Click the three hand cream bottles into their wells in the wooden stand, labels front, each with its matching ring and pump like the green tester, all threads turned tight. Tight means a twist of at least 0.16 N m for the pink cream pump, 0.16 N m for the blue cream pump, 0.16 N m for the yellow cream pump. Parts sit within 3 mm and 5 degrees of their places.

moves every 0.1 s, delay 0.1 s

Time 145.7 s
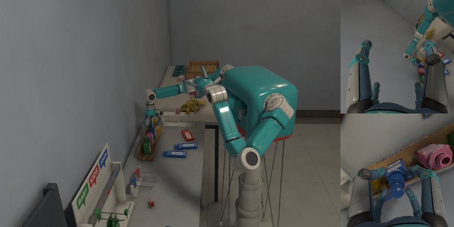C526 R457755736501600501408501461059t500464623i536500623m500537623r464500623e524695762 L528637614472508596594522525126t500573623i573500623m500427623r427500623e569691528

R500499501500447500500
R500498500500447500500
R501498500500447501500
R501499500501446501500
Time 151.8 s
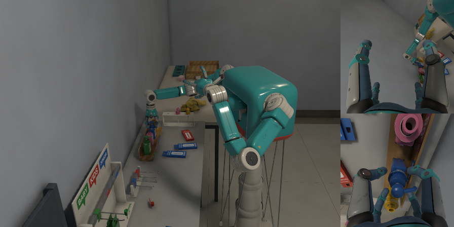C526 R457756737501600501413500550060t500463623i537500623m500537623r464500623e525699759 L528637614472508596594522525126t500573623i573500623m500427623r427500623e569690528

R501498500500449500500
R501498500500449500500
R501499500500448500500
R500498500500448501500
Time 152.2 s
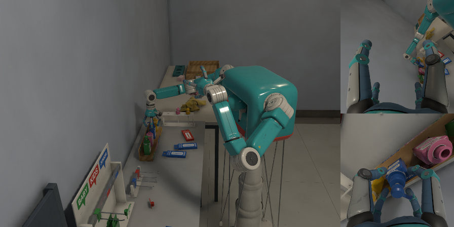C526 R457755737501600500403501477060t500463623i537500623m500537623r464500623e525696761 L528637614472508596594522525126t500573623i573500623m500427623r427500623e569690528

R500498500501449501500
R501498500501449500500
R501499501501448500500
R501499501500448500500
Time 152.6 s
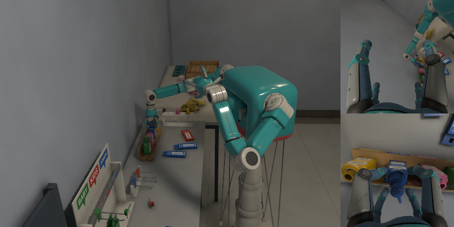C526 R457755737501600501446501416060t500463623i537500623m500537623r464500623e524693762 L528637614472508596594522525126t500573623i573500623m500427623r427500623e569690528

R501498500500448500500
R501498500500449500500
R501499500501449501500t500504500i496500500m500496500r504500500
R500499500500449501500t500511500i488500500m500488500r512500500
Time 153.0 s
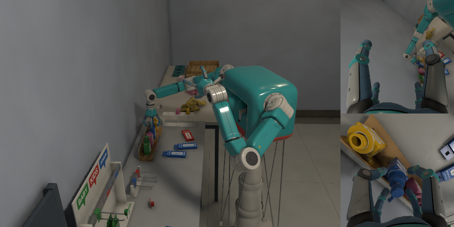C526 R457755737501600501519500402060t500463623i537500623m500537623r464500623e524691763 L528637614472508596594522525126t500573623i573500623m500427623r427500623e569690528

R501498500500452500500t500511500
R501498500501469500500t500511500i488500500m500488500r512500500
Rt500511500i488500500m500488500r512500500
Rt500511500i488500500m500488500r512500500
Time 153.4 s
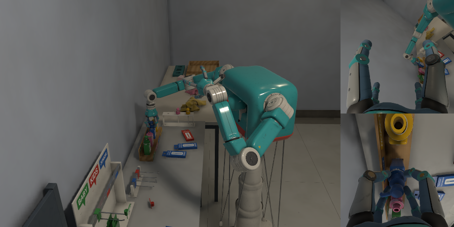C526 R457755736500600501568500427035t500476623i525500623m500525623r476500623e523690763 L528637614472508596594522525126t500573623i573500623m500427623r427500623e569690528

Rt500502500i496500499m500496499r504500499
Rt500506496i489500494m500489494r511500494
Rt500512492i481500488m500481488r519500488
Rt500515492i479500488m500479488r521500488
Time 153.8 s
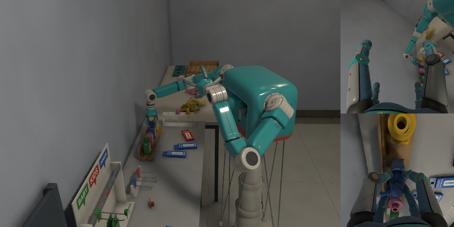C526 R457755736500600501568500426028t500479623i521500623m500520623r480500623e523690763 L528637614472508596594522525126t500573623i573500623m500427623r427500623e569690528

Rm500481489
Rm500481490
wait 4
R501496500
hold
hold
hold
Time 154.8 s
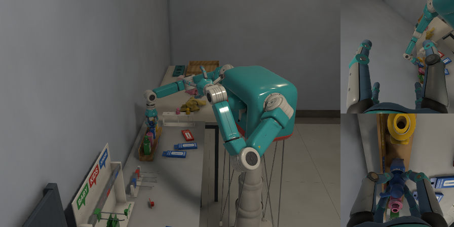C526 R457756736501600501568500426026t500480622i520500622m500519622r480500622e523690763 L528637614472508596594522525126t500573623i573500623m500427623r427500623e569690528

R501496500499520500500
R501497500499540500500e500500500
R501497500500549500500
R501496500500549500500
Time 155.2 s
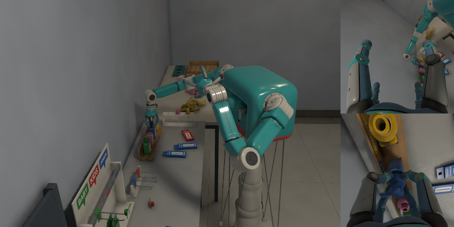C526 R457756736501600501527501404026t500480622i520500622m500519622r480500622e523691763 L528637614472508596594522525126t500573623i573500623m500427623r427500623e569690528

R501497500499550500500
R501497500499550501500
R501497500500550501500
R501497500500549500500
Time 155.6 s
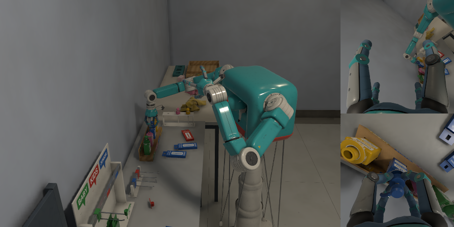C526 R457756736500600501456501410026t500480622i520500622m500519622r480500622e524693763 L528637614472508596594522525126t500573623i573500623m500427623r427500623e569690528

R501497500499549500500
R501497500499550500500
R502497500499550500500
R502497500500550500500i480499489r520499489
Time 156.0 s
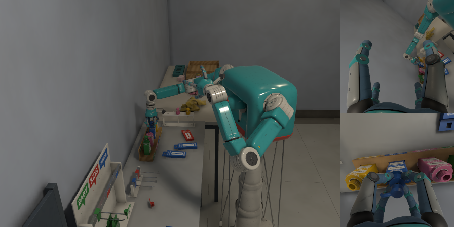C526 R457756737501600501407501463026t500480622i520500622m500520622r480500622e525696761 L528637614472508596594522525126t500573623i573500623m500427623r427500623e569690528

R501497500500550500500i480499490r520499489
R501497500500549501500i480499490r520499489
R502497500500549501500i480499490r520499489
R502497500499549501500i480499489r520499489
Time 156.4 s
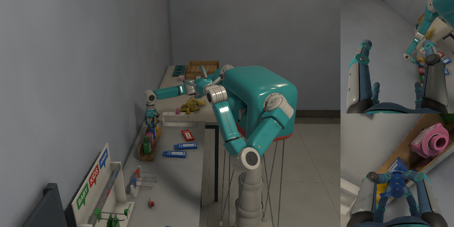C526 R457756737500600502406500534026t500480622i520500622m500520622r480500622e525699759 L528637614472508596594522525126t500573623i573500623m500427623r427500623e569690528

R501497500499543500500i480499489r520499489e501503498
R501497500500536500500i480499489r520499489
R501497500500530500500i480498489r520498489
R501497500500525500500i480498489r520498489
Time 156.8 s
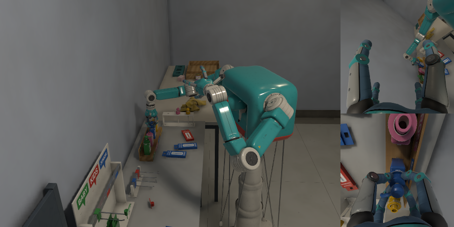C526 R457756737501600501438500579026t500480622i520500622m500519622r481500622e525701758 L528637614472508596594522525126t500573623i573500623m500427623r427500623e569690528

R501497500500522501500i480498489r520498489
R501497500500520501500i480498489r520498489
R502497500500518500500i481498489r520498489
R501497500500517500500i480498490r519498490
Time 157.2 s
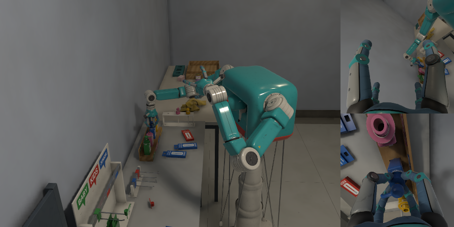C526 R457756737501600501464499593026t500480622i520500622m500519622r481500622e526702757 L528637614472508596594522525126t500573623i573500623m500427623r427500623e569690528

R501497500500513500500i480498490r519498490
R501497500500508500500i480498490r519498490
R501497500500506500500i480498490r519498490
R501497500500506501500i480498490r519498490
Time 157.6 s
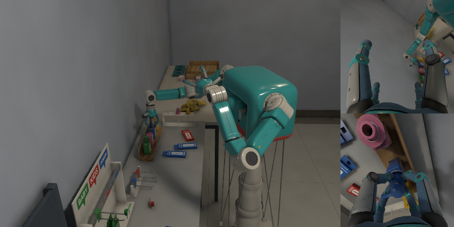C526 R457756737501600501477499597025t500480622i520500622m500519622r481500622e526703756 L528637614472508596594522525126t500573623i573500623m500427623r427500623e569690528

R501497500500506501500i480498490r519498490
R501497500500507500500i480498490r519498490
R501498500500499500500i480498490r519498490
Ri480498489r519498490
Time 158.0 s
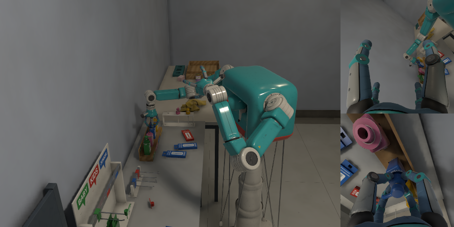C526 R457756736501600501481499598025t500481622i520500622m500519622r481500622e526703756 L528637614472508596594522525126t500573623i573500623m500427623r427500623e569690528

Ri481498490r519498490
Ri480498490r519498490
Rt500513493i480498490r519498490
Rt500511494i484498492m500485492r516498492
R501499500t500504498i494499497m500494497r506499497
Rt500499500i501500500m500501500r499500500
Rt500498500i502500500m500502500r498500500
R501498500500501500500t500497500i503500500m500503500r497500500
Rt500496500i504500500m500504500r496500500
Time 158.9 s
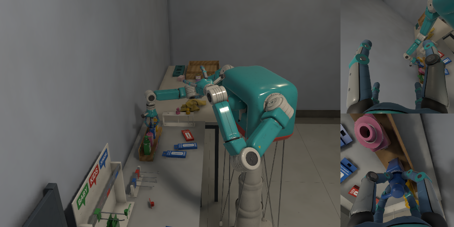C526 R457756736501600501480499598030t500478622i522500623m500522623r478500622e526703756 L528637614472508596594522525126t500573623i573500623m500427623r427500623e569690528

R501496500t500491500i509500500m500509500r491500500
R501486500t500492501r491500501
R502474501500500501500t500496501i504500501m500504501r495500501
R506461504501504507500t500496501i504500501m500505501r495500501
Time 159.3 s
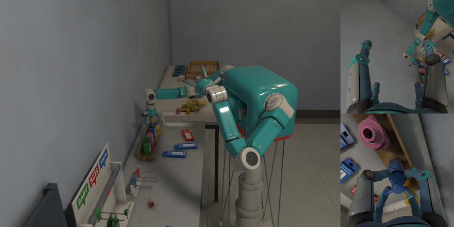C526 R457750736500600501480499598046t500470623i530500623m500529623r470500623e526702758 L528637614472508596594522525126t500573623i573500623m500427623r427500623e569690528

R511453508502508514500r497500500
R519457515502510522500
R527466521503512528500
R534474526504513530500i501500500
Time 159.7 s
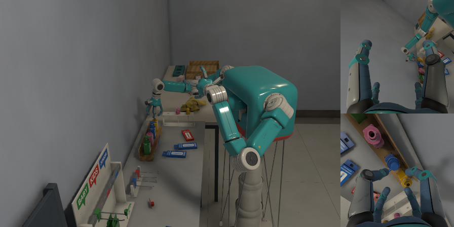C526 R464733743470595507496492600051t500468623i532500623m500533623r468500623e540702772 L528637614472508596594522525126t500573623i573500623m500427623r427500623e569691528

R538480529504514530500
R542484533503517524500
R546488538500520514500
R548493541495521501500e548499512
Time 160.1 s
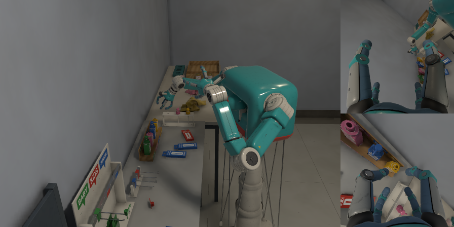C526 R480726758443580521524492597052t500467623i532500623m500533623r467500623e568705784 L529637614472508596594522525126t500573623i573500623m500427623r427500623e569691528

R549498543490522490500e536495509
R548503544487523483500e527495506
R547508545484523480500e522496504
R546515544483522479500e524488508
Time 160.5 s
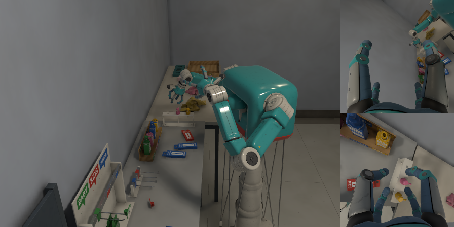C526 R501727777469593521554500584052t500467623i532500623m500533623r467500623e581704787 L528637614472508596594522525126t500573623i573500623m500427623r427500623e569690528

R545521542483520480500e526478512
R537527535485517484500e522484508
R528531526488514488500e514498501
R517528516492509493500e507506497
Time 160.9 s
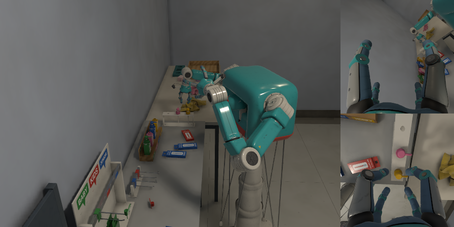C526 R518739792496600504574500567052t500467623i532500623m500533623r467500623e590698790 L529637614472508596594522525126t500573623i573500623m500427623r427500623e569691528

R507521507496505496500
R502513502499503498500
R500507500
R500503500
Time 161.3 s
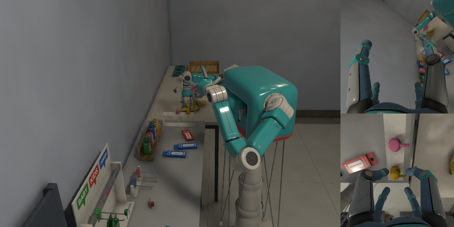C526 R520746794500600500578500563052t500467623i532500623m500533623r467500623e591701789 L528637614472508596594522525126t500573623i573500623m500427623r427500623e569690528

hold
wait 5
R500500500
hold
hold
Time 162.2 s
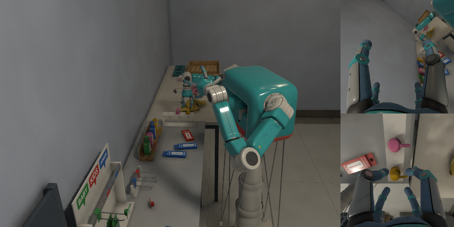C526 R520746794500600501578500563052t500467623i532500623m500533623r467500623e591701789 L528637614472508596594522525126t500573623i573500623m500427623r427500623e569691528

hold
R503505497499501500500
R506513494
R505519495
R502521499t500505500i495500500m500495500r504500500
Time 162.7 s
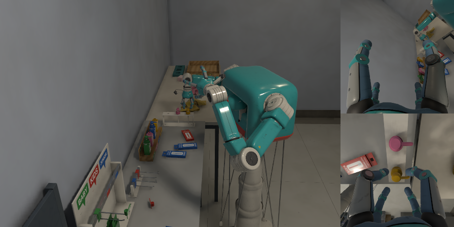C526 R521750792500600500578500562052t500467623i532500623m500533623r467500623e592703788 L528637614472508596594522525126t500573623i573500623m500427623r427500623e569691528

R500523500t500512500i487500500m500487500r512500500
R500521501t500512500
R500512500t500513500i487500500m500487500r512500500
R500503500500501501500t500506500i493500500m500493500r511500500
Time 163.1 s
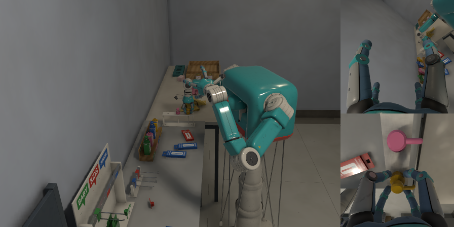C526 R521760792500600500578500562031t500478623i522500624m500523624r477500623e592706786 L528637614472508596594522525126t500573623i573500623m500427623r427500623e569691528

Rt500501500i498500500m500499500r505500500
Rt500504498i494500497m500494497r504500498
Rt500508496i488500494m500488495r508500495
Rt500509496i487500494m500487495r510500495
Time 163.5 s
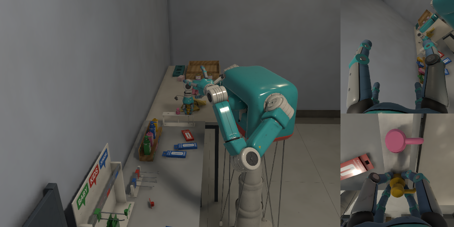C526 R521760792500600500579501561027t500480624i520500624m500521624r480500624e593707786 L529637614472508596594522525126t500573623i573500623m500427623r427500623e569691528

Rm500488495
hold
hold
R501487499
R501474499
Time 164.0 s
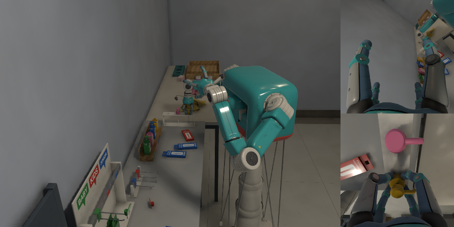C526 R521760792500600500579501561026t500481624i520500624m500520623r480500623e593706786 L529637614472508596594522525126t500573623i573500623m500427623r427500623e569691528

R501462500
R501456500500499500500
R500454500500498500500e497476513
R499455500500493500500e498464517
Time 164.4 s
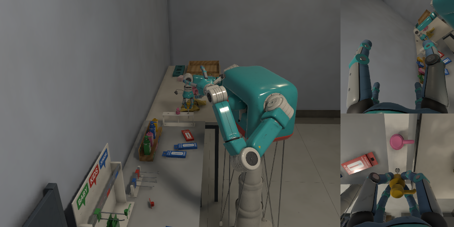C526 R521743792499600500578501562026t500481624i520500624m500520623r480500623e592699790 L529637614472508596594522525126t500573623i573500623m500427623r427500623e569691528

R495458497500477500500e495453519
R489461493501461500500e489456516
R483467490501451500500
R478473489501447500500
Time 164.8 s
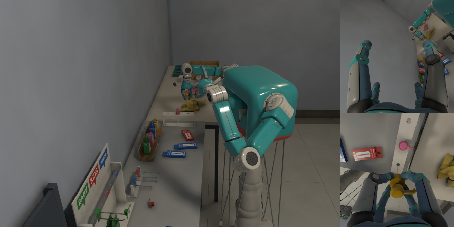C526 R518726790500600500547500588026t500481624i520500624m500520623r480500623e587682796 L529637614472508596594522525126t500573623i573500623m500427623r427500623e569691528

R476478488501447500500
R476482487501447500500
R476485487501446500500
R476487488501446501500
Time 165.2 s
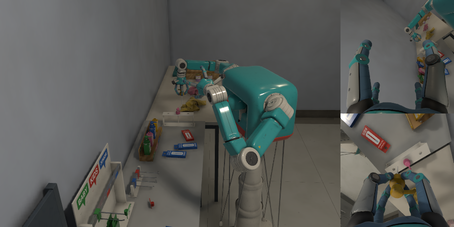C526 R507718785500600500470500596026t500481624i520500624m500520623r480500623e576674797 L528637614472508596594522525126t500573623i573500623m500427623r427500623e569690528

R476490488501446501500
R476491488501447500500
R477492488501447500500
R477493488501446501500
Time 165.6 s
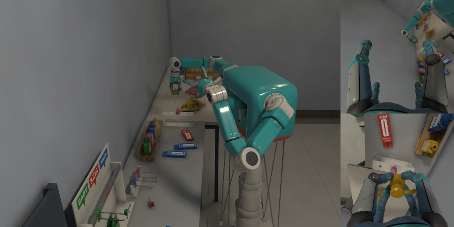C526 R497714779500600501411500546026t500481624i520500624m500520623r480500623e565667796 L528637614472508596594522526126t500573623i573500623m500427623r427500623e569690528

R476494488501446501500
R476495488501446500500
R476497488501446500500
R476498488501446501500
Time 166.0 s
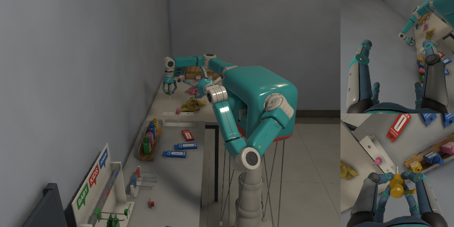C526 R486713774500600501405500468026t500481624i520500624m500520623r480500623e554665792 L528637614472508596594522526126t500573623i573500623m500427623r427500623e569690528

R475499488501446501500
R475500487501446501500
R474503486502447500500
R473505486502447500500
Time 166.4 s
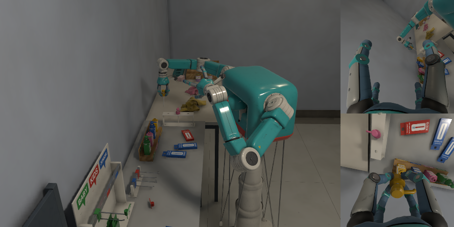C526 R475713768499600500456500410026t500481624i520500624m500520623r480500623e543671786 L528637614472508596594522526126t500573623i573500623m500427623r427500623e569690528

R472509486501446501500
R473513486501447501500
R477517488501453500500
R483520491501461500500
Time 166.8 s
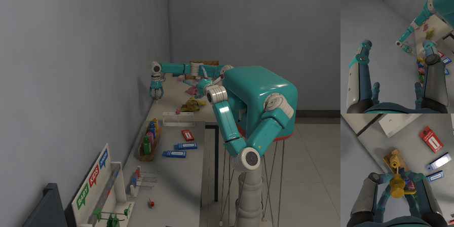C526 R463718762500600500532501405026t500481624i520500624m500520623r480500623e532675778 L528637614472508596594522526126t500573623i573500623m500427623r427500623e569690528

R491518495501473501500
R497514499501484501500
R500508500500492501500
R501504501
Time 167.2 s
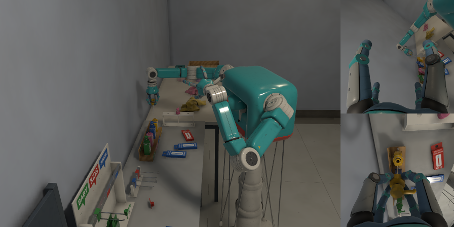C526 R460726760499600501563501422026t500481624i520500624m500520623r480500623e530678776 L528637614472508596594522525126t500573623i573500623m500427623r427500623e569691528

R501501500500500500500
hold
hold
hold
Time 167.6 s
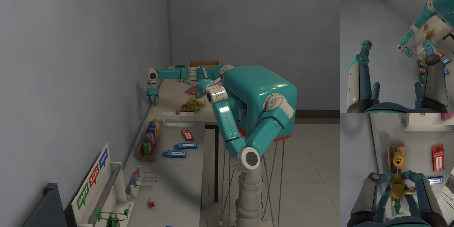C526 R460727760499600501563501423026t500481624i520500624m500520623r480500623e530678776 L528637614472508596594522525126t500573623i573500623m500427623r427500623e569691528

hold
R502506505
R503514508500501500500m501489496r510500495
R503519507
R502522503
R501529500
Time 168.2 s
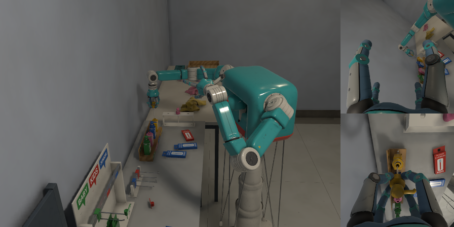C526 R460733762500600501563501422026t500481623i520500624m500520623r480500623e532681776 L528637614472508596594522525126t500573623i573500623m500427623r427500623e569691528

R500533499
R500529501
R501520500
R501511500
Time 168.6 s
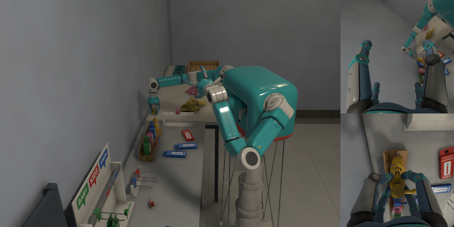C526 R460746762500600501563501422026t500481623i520500624m500520623r480500623e532687774 L528637614472508596594522525126t500573623i573500623m500427623r427500623e569691528

R501505500
hold
hold
R501499500
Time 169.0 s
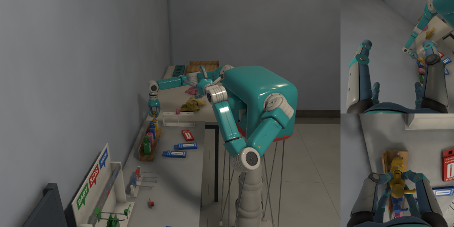C526 R460749762500600501563501422026t500481623i520500624m500520623r480500623e532688774 L528637614472508596594522525126t500573623i573500623m500427623r427500623e569691528

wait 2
R500501500
R500503500500501500500
R500504500
R501504499500501500500
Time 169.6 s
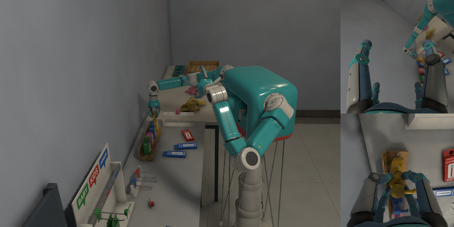C526 R460750762500600501562501422026t500481623i520500624m500520623r480500623e531689773 L528637614472508596594522525126t500573623i573500623m500427623r427500623e569691528

R501504499
R501504500
R500504500
R501504500
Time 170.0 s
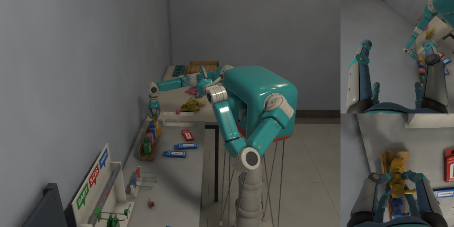C526 R460753762500600501562501421026t500481623i520500624m500520623r480500623e531690773 L528637614472508596594522525126t500573623i573500623m500427623r427500623e569691528

R501504500
R501505501
R500505501
R501499500
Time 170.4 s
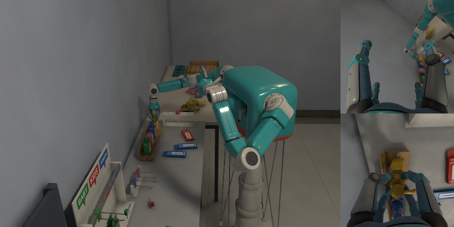C526 R460755762500600501562501421026t500481623i519500623m500521623r480500623e531691772 L528637614472508596594522525126t500573623i573500623m500427623r427500623e569690528

hold
hold
hold
hold
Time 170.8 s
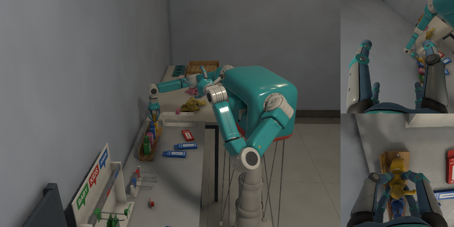C526 R460755761500600501562501421026t500481623i519500623m500520623r480500623e531691772 L528637614472508596594522525126t500573623i573500623m500427623r427500623e569691528

hold
R501499501500504500500
R501499501499522500500t500513494i484500492m501483492r516500493
R501499501499541500500t500517491i478500488m501476487r522500489
R501499501499551500500i477500488m501476487
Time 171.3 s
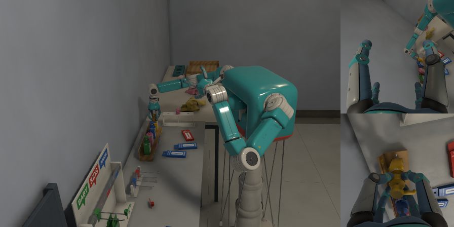C526 R460755762500600501535500406025t500481623i519500623m500520623r480500623e531691772 L528637614472508596594522525126t500573623i573500623m500427623r427500623e569691528

R501499501499553501500m501476487
R501499501499553501500m501476487
R501499501499553500500
R500499501499554500500
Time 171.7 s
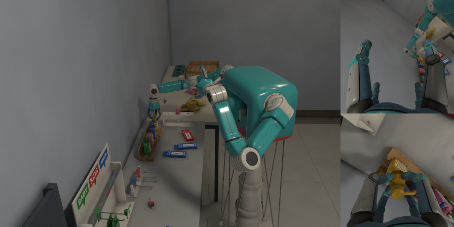C526 R460755761500600501459500409025t500482623i519500623m500520623r480500623e532694771 L528637614472508596594522525126t500573623i573500623m500427623r427500623e569691528

R500499501499554500500
R501499501499553500500
R500499501499553500500
R500499501499553500500
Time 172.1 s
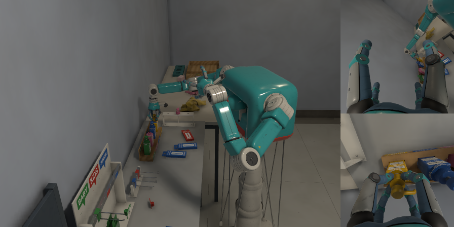C526 R460755761500600501406500465025t500482623i519500623m500520623r481500622e532697769 L528637614472508596594522525126t500573623i573500623m500427623r427500623e569691528

R501499501499553500500
R501499502499553501500
R501499502500554500500
R501499502500554500500
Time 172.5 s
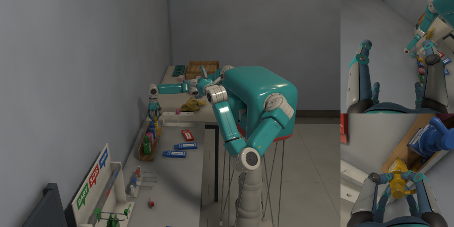C526 R460755761500600500409500542025t500482623i519500623m500520623r481500622e532700767 L528637614472508596594522525126t500573623i573500623m500427623r427500623e569691528

R501500502499553500500
R501500502499553500500
R501500502500553500500
R501500502500553500500
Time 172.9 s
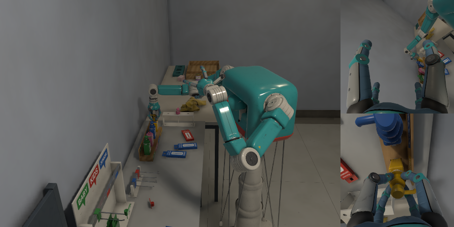C526 R460755761500600500465500594025t500481623i519500623m500520623r481500622e532704764 L528637614472508596594522525126t500573623i573500623m500427623r427500623e569691528

R502500502499554500500
R502500502499554500500e501507495
R502500502499553500500
R502500502500553500500
